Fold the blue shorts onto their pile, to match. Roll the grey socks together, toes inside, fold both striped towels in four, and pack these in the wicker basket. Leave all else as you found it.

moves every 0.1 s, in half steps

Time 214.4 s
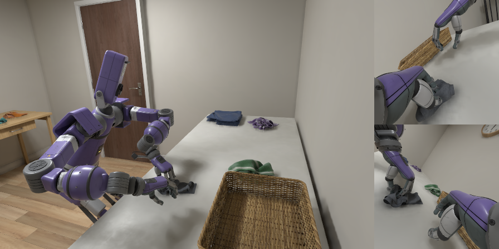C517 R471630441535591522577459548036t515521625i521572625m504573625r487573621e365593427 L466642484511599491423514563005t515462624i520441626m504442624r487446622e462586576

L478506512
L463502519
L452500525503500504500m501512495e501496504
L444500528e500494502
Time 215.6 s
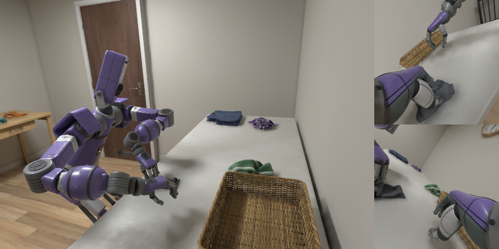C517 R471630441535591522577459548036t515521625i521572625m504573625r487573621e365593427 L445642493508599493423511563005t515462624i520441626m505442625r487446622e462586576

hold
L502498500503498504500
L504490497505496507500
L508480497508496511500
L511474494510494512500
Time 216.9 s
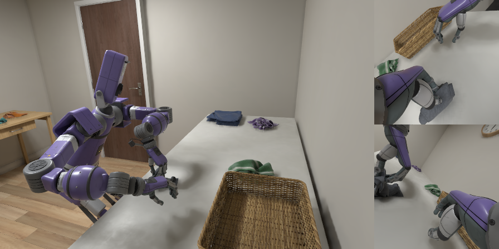C517 R471630441535591522578459548036t515521625i521572625m504573625r487573621e365592427 L454632490478597512415476547005t515462624i519441626m505442625r487447622e461580570

L519496494506494509500
L514498498503496506500
L508500499
L504500499500498502500
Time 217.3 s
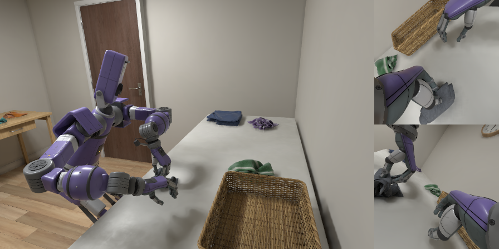C517 R471630441535591522577459548036t515521625i521572625m504573625r487573621e365592427 L457632489473595514415470544005t515462624i519442626m505443625r487447622e460581569

hold
hold
L504504501503496504500
L511508502503492508500
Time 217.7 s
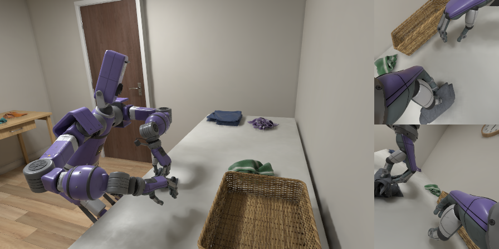C517 R471630441535591522577459548036t515521625i521572625m504573625r487573621e365592427 L458632489472595514415469543005t515462624i519442626m505443625r487447622e460581569

L519512503506488511500
L527512503507486515500
L531510503507486517500
L533508502507486517500
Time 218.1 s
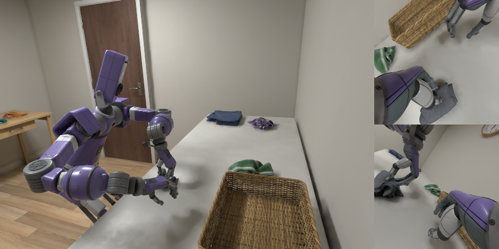C517 R471630441535591522577459548036t515521625i521572625m504573625r487573621e365592427 L462634490461591515415458533005t515462624i519442626m505443625r487447622e459583567

L531506501505488515500
L530506499505488515500
L531506501504490513500
L531508501504492513500
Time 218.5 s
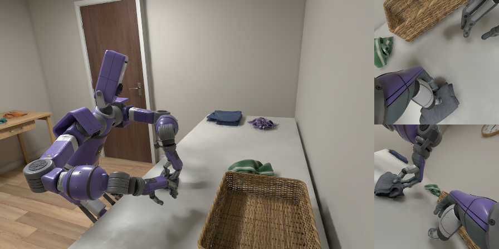C517 R471630441535591522578459548036t515521625i521572625m504573625r487573621e365592427 L468635490450585514418448525005t515462624i519442626m505443625r487447622e458584564

L531512501504492511500
L528514499504492509500
L524514500501494508500
L520514500501494508500
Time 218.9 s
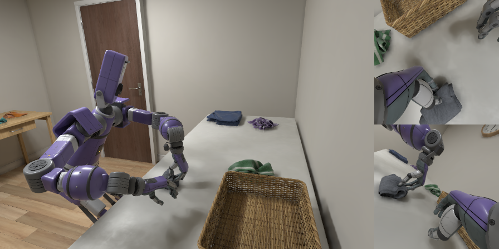C517 R471630441535591522578459548036t515521625i521572625m504573625r487573621e365592427 L473638490443581514421441519005t515462624i519442626m505443625r487447622e455585559

L516512501501496506500
L510508498501498504500
L504504499
hold
